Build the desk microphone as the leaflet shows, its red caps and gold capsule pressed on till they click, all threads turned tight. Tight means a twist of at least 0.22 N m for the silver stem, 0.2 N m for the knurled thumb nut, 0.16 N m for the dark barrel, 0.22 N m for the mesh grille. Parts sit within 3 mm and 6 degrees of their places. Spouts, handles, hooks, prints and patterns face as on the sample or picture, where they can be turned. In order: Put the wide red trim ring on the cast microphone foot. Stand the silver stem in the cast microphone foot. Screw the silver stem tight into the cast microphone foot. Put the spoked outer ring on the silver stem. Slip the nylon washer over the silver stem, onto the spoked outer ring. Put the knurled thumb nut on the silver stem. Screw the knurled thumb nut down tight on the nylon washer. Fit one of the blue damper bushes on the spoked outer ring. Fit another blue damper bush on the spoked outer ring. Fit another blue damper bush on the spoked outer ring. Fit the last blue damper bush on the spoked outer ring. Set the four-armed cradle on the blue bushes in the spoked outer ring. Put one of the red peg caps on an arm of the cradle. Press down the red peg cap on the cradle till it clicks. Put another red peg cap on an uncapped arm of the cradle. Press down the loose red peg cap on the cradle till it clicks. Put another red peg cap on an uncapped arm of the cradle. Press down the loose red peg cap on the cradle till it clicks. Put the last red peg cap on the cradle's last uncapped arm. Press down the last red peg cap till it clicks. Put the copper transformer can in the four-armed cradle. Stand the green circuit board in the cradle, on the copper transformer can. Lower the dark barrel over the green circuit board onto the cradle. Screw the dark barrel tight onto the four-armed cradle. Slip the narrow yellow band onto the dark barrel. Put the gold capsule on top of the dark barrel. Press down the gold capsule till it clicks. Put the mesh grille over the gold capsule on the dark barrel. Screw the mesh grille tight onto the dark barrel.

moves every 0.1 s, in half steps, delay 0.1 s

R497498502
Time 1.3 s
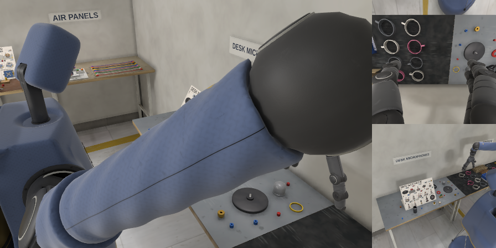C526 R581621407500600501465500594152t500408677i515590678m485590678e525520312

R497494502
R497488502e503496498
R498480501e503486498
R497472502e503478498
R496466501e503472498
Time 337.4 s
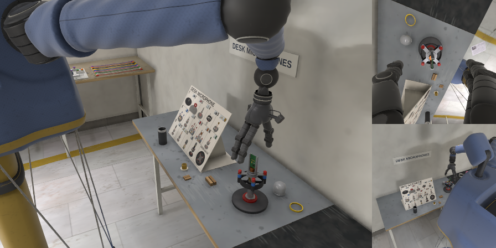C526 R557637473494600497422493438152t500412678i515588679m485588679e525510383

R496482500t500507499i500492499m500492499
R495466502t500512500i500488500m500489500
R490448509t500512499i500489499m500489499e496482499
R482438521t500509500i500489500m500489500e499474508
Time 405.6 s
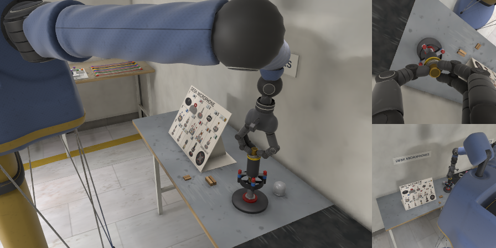C526 R558642473492599507424489564013t500480658i515515660m485515660e521520375

hold
Rt500504499i500496498m500495498
Rt500501500i500499500m500499500
Rt500499500i500501500m500501500
Rt500497500i500502500m500502500
Rt500496500i500504500m500504500
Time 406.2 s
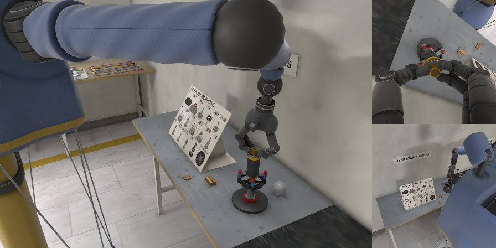C526 R558642473492599507424489564014t500479658i515516660m485516660e521520375

Rt500496500i500504500m500504500
Rt500496500
hold
Rt500499500
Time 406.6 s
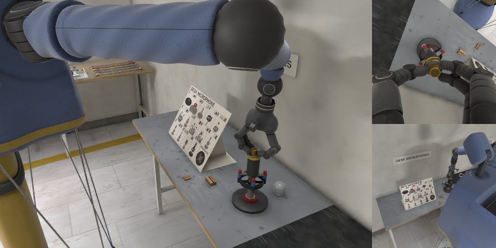C526 R558642473492599507424489564023t500475658i515520660m485520660e521520375

hold
R497494501t500502501i500502500m500502500
R497484501
R495474502
R492468504
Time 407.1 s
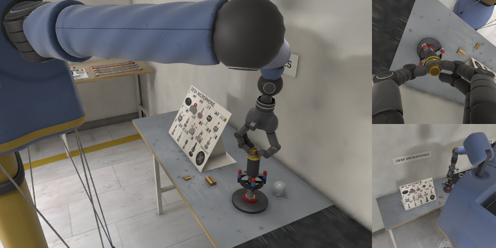C526 R558640473492599507424489564024t500476658i515522660m485522660e521520374

R488468508
R479478516
R475490521
R479502516
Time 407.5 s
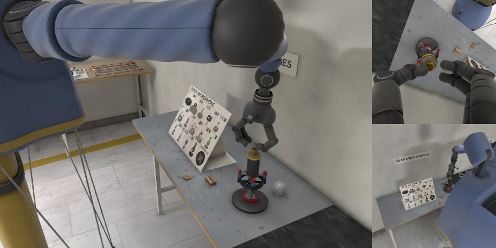C526 R555635475492599508424489564024t500476658i515522660m485522660e521518374

R488506508
R495508502
R498506499
R499510497
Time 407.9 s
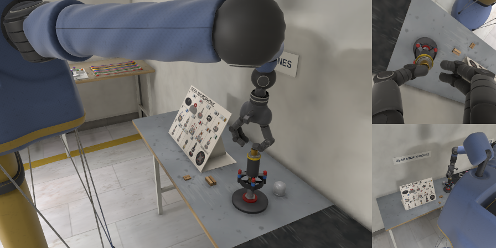C526 R553637477492599507424489564023t500477657i515522660m485522660e521519375

R499514497
R497516497t500497503
R497516497
R496518499t500495506
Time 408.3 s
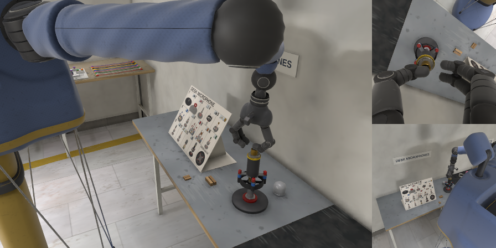C526 R554638476493599507424490564020t500479654i515522660m485522660e522519375

R496520499t500494507
Rt500493508
Rt500491509
Rt500490510
Rt500489510
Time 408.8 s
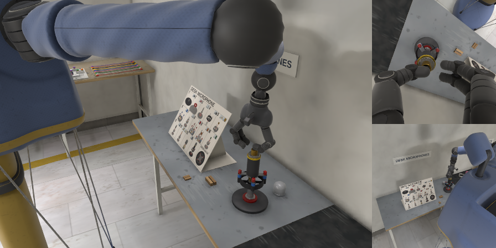C526 R554638476493600507424491564019t500480654i515522660m485522660e522519376

R494516500t500488511
R490508505t500487511
R486500508t500486512e500496500
R486494508t500487510
R492490505t500489508
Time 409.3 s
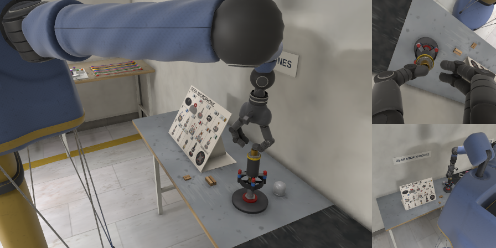C526 R553637477493600507424491564024t500476659i515522660m485522660e522519376

R495486502
R496480500t500494503
R496472500t500497501
R496466500t500505496
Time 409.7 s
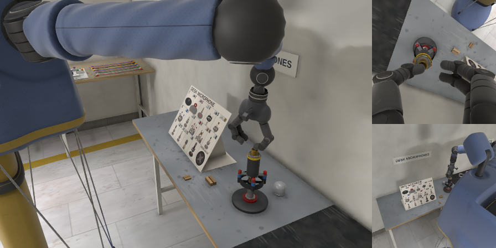C526 R553634477492599507424489564033t500467666i515522660m485522660e521518375

R496470500t500508494
R496478500t500508494
R497488501
R497494501t500502498
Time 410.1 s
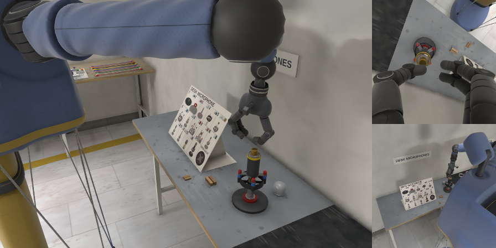C526 R552629477492599508424489564026t500474661i515522660m485522660e521516374

hold
hold
Rt500499501i500501501m500501501
Rt500491509i500510508m500510508
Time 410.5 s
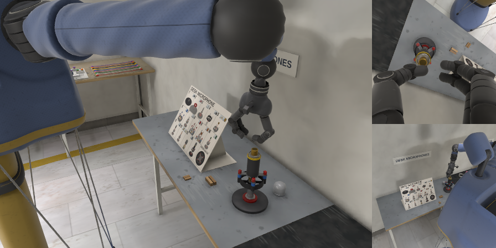C526 R553628477492599507424489564024t500476659i515522660m485522660e521516374

Rt500470519i500532518m500531518
Rt500452519i500550518m500550518
Rt500449509i500555508m500555508
Rt500465500m500537500
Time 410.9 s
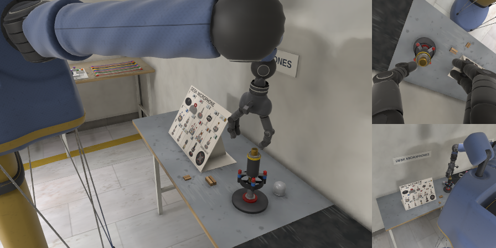C526 R552628477492599507424489564102t500438680i515562680m485562680e521516374

Rt500479496i500519497m500519497
hold
hold
hold
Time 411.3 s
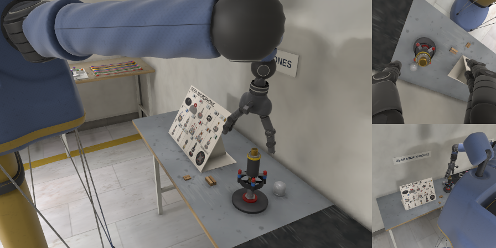C526 R552628477492599507424489564152t500409677i515590678m485590678e521516374

R497484501500492500500t500511500i500492500m500492500
R499470502500482500500t500513500i500488500m500488500
R505456504501472498500t500511500i500488500m500489500
R511450504499466497500t500508500i500489500m500489500e506462519
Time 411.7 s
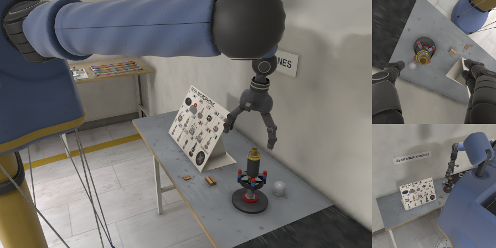C526 R553625477491599507419489557138t500420677i515580678m485580679e521515374

R525454507498462499500t500506500i500489500m500489500e512450532
R539466510498462499500t500505500i500489500m500489500e516460538
R547490511499462497500t500505500i500489500m500489500e519480541
R550508510499462497500t500507500i500488500m500489500
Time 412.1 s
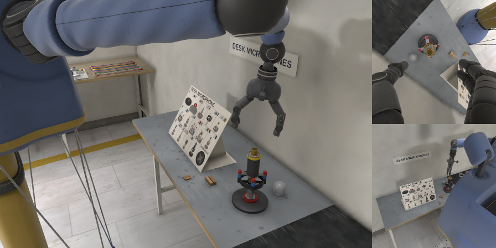C526 R560617479491599504406490533117t500427677i515567678m485567678e522507380

R550518510499462497500t500508500i500488500m500489500
R545522510499462497500t500508500i500488500m500489500
R543526510500462496500t500508500i500488500m500489500
R541528509500462496500t500508500i500488500m500488500
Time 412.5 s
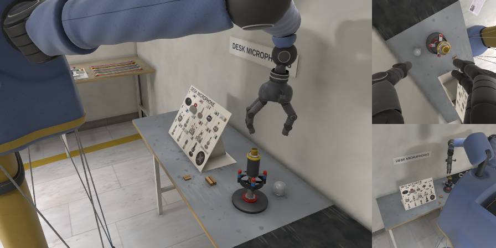C526 R570622481491600500401491506094t500437677i515553678m485554678e527505389

R537532509501462496500t500509500i500490500m500488500
R535536509501462496500t500509500i500495500m500495500
R531540507501462496500t500509500i500497500m500496500
R528544506501462496500t500511500
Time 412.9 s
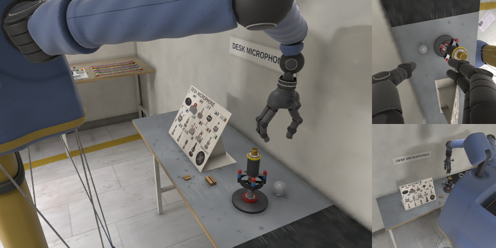C526 R579629483493600499403493478073t500447677i515542678m485543678e530507396

R523546506501462496500t500501500i500498500m500498500
R519546505501462496500t500503499i500495499m500495499
R518548504501462496500i500499500m500499500
R514550503501462496500t500507499i500497499m500497499
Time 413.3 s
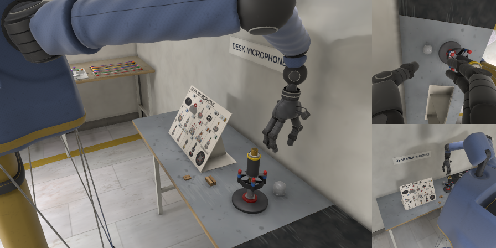C526 R584639483494600497411494455065t500452677i515540678m485540678e533510402

R509552503501462498500t500503500i500502500m500502500
R509552503501462496500t500503500i500499500m500499500e510538519
R507552503503462497500i500502500m500502500e507556505
R506552502503462497500e506552507
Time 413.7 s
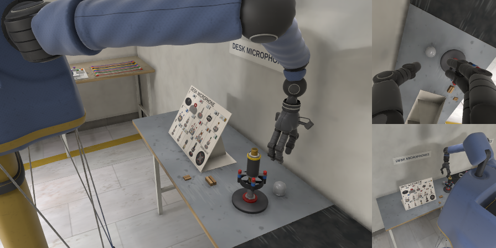C526 R588652484497600496430495429059t500457676i515539678m485539678e535515407

R502554501503462497500
R502554501503462497500
R500552500503462499500
R497550501501464498500e506536513
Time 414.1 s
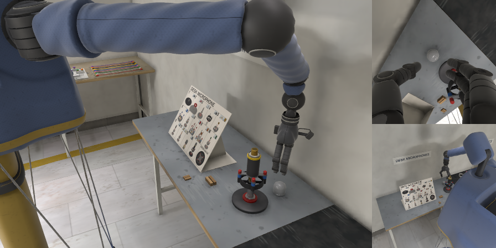C526 R589664484499600498452497412060t500458676i515540678m485541678e536522408

R497542501501472498500
R498534499503482499500e502540501
R497520501503492499500
R496514499
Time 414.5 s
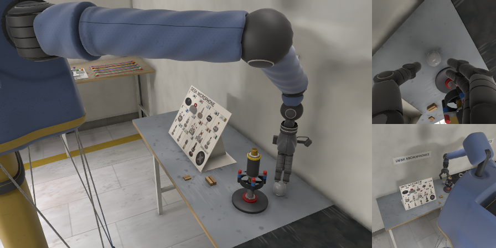C526 R590673484499600498469498405060t500458676i515540678m485541678e537528410

R497504501
R496502500
hold
hold
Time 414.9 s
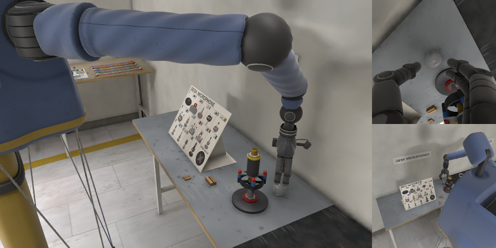C526 R589675484500600498469498405060t500458676i515540678m485541678e537530410

hold
R497504501
R497514501
R497528501
R499538502
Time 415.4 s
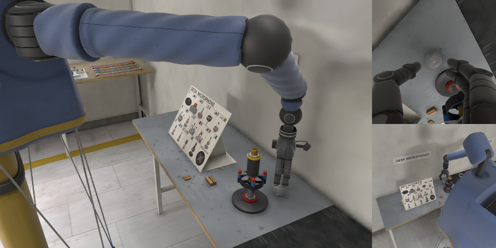C526 R589677485499600498469498405060t500458676i515540678m485541678e537531410

R497546501
R496548500
R497538501
R497526501
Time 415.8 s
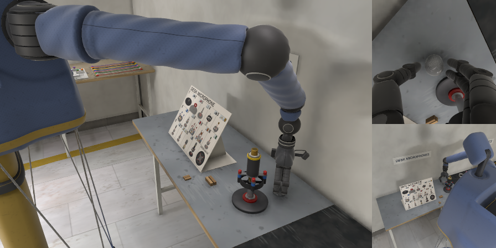C526 R590688485499600498469498405060t500458676i515540678m485541678e538537414

R498512499
R496506499
hold
hold
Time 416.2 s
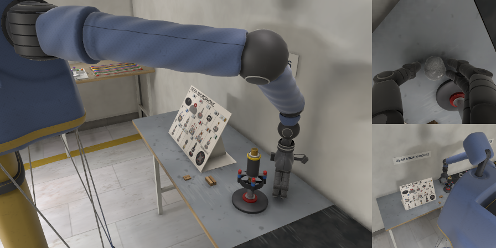C526 R590691485499600498469498405060t500458676i515540678m485541678e538540415

R497496501t500504500i500496500m500496500
Rt500512500i500489500m500488500
Ri500489500
Rt500502500i500499500m500499500
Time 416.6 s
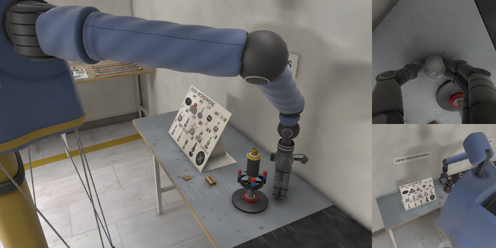C526 R590691485500600498469498405046t500465676i515534678m485534678e538540415

Rt500505499i500496499m500497499
Rt500509497i500493498m500494498
Rt500512497i500490498m500491498
hold
